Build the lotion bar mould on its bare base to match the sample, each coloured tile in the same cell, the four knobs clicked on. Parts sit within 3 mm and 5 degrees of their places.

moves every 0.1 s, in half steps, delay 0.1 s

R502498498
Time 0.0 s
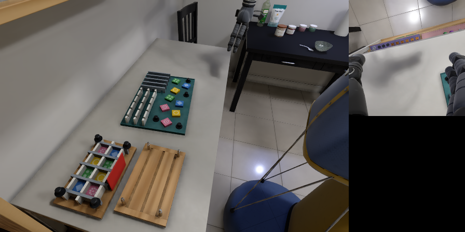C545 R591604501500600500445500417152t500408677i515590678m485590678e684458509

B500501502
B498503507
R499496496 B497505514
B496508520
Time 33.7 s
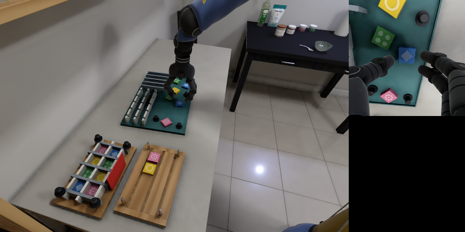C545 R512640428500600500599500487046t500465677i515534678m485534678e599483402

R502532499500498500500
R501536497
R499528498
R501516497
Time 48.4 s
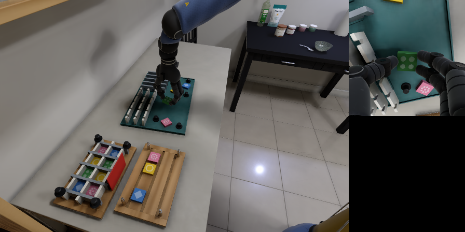C545 R497640421500600501585501447034t500472676i515528678m485528678e591491401

R484484392499492498500
R486484392500492500500
R484484392500490500500
R484484392500490500500e469514486
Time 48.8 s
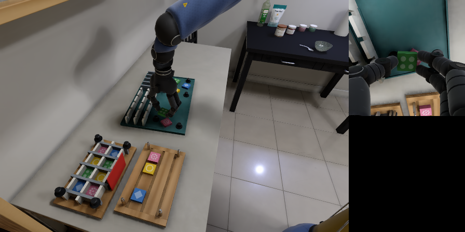C545 R492637397500600501588501453034t500472676i515528678m485528678e588487397

R484484392498492501500
R484484392497492499500
R484484392499492498500
R485484394500492500500
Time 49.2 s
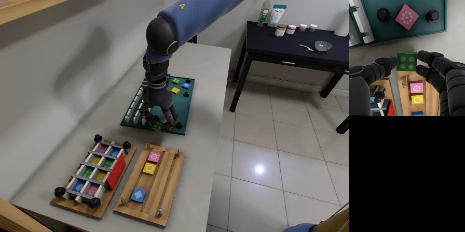C545 R488633370500600501592500460034t500472676i515528678m485528678e581488392

R484484392500492500500
R485484394500492500500
R485484394498492501500
R485486394498492501500
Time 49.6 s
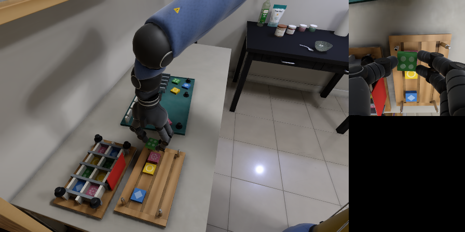C545 R484631350500600502594501465034t500472676i515528678m485528678e575490389

R486486396500490500500e450542475
R488492410500492500500
R491500431500494500500
R495514458
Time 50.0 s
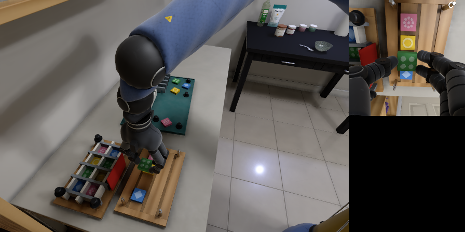C545 R480629329499600502596501471034t500472676i515528678m485528678e566497384

R499528480
R501518493
hold
hold
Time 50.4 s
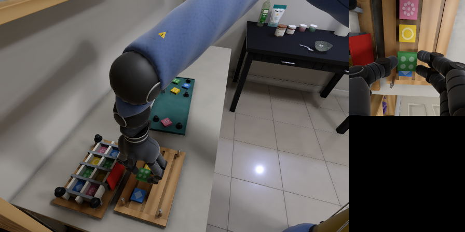C545 R480634324500600502596501472034t500472676i515528678m485528678e561502382

R503496501
hold
hold
R504496503
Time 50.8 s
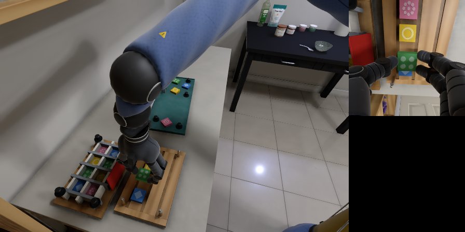C545 R479634324500600502596501472034t500472676i515528678m485528678e561502382

Rt500509498
R505496502
hold
hold
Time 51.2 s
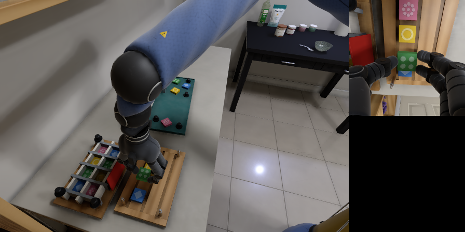C545 R480634325500600502596501472034t500472677i515528678m485528678e562501382

hold
R501512502
R499528503
R498536501
R500536500
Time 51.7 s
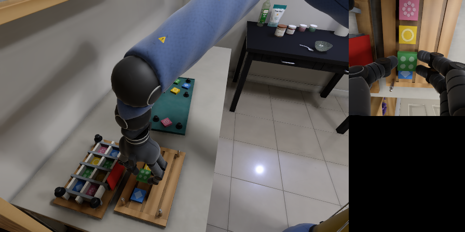C545 R479637325500600502596501472034t500472677i515528678m485528678e561503382

R502532499
R503524501
R503512501
hold
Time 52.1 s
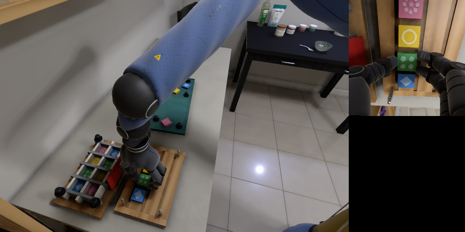C545 R479646325500600502596501472034t500472677i515528678m485528678e558508381

hold
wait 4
R504494498
hold
hold
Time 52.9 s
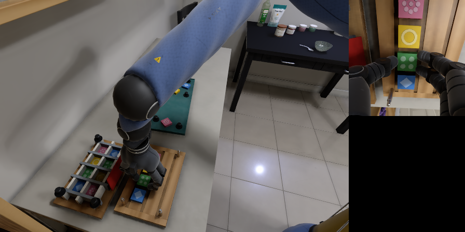C545 R479646325500600502596501472034t500472677i515528678m485528678e558508381

R503498501
hold
hold
R504498500498500501500t500507498i500494499m500495499
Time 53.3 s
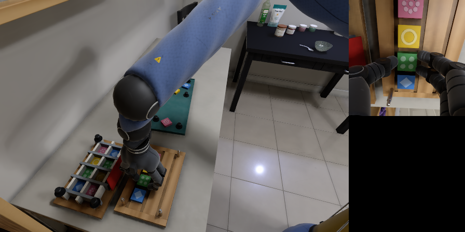C545 R479646325500600502596501472034t500472677i515528678m485528678e558508381

Rt500502500i500498500m500498500
Rt500499500i500501500m500501500
Rt500498500i500502500m500502500
Rt500497500i500503500m500503500
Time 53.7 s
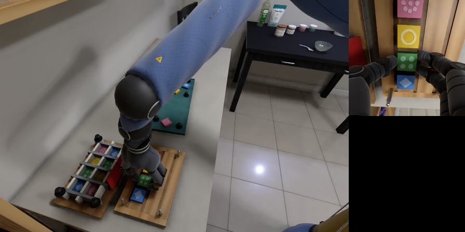C545 R479646325499600501596501472037t500470677i515529678m485530678e559507381

Rt500497500i500504500m500504500
Rt500496500i500502500m500502500
Ri500501500
hold
hold
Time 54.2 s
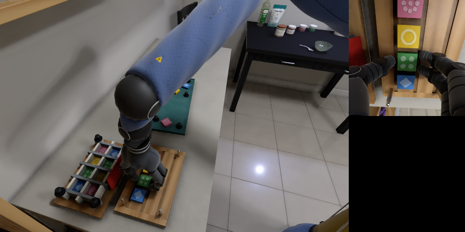C545 R479646325499600501596501472045t500465677i515532678m485533678e559507381

R504472503i500501500
R505446506500502500500
R510432520500506500500
R514436538500512500500t500501500i500499500
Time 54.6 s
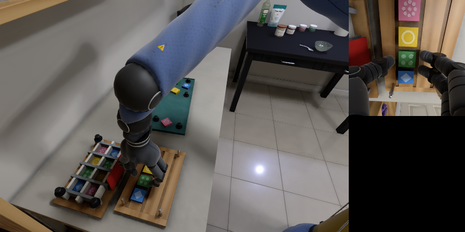C545 R480639326499600501596501471045t500465677i515533678m485533678e561504382

R519452562500522500500i500499500
R525476579499530498500
R528494586499532498500
R529502593500532500500
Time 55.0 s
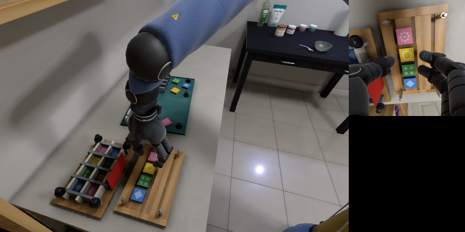C545 R484631340500600501589501453044t500466677i515532678m485533678e570494386

R530502590500532500500
R531502592500534500500
R532502594500534500500
R531502592500534500500e534504528
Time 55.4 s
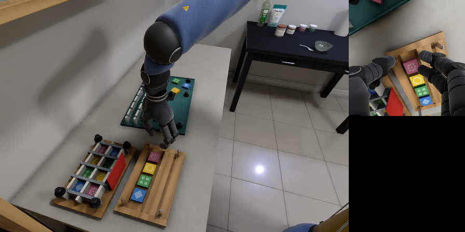C545 R491632363500600500572500430044t500466677i515532678m485533678e583489394

R531502592500534500500
R527502589500532500500
R528504591502532499500
R530504590502534499500
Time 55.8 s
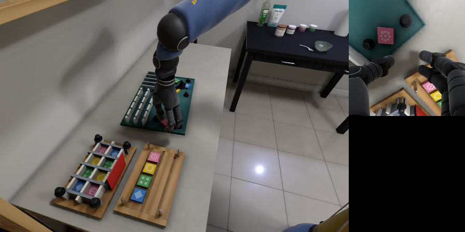C545 R497634384500600500551500414044t500466677i515532678m485533678e592488400

R529502588500534500500
R528502591500534500500
R529502593500532500500
R530504590502532499500e519520522
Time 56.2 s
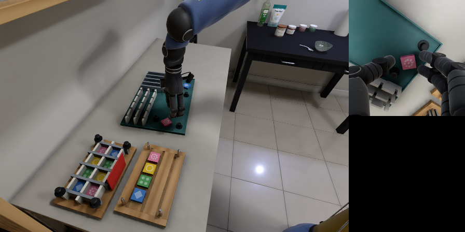C545 R504635405500600500527500404044t500466677i515532678m485533678e600489405

R529504588502534499500
R527504589500534500500
R529502588500532500500
R530502590502532499500
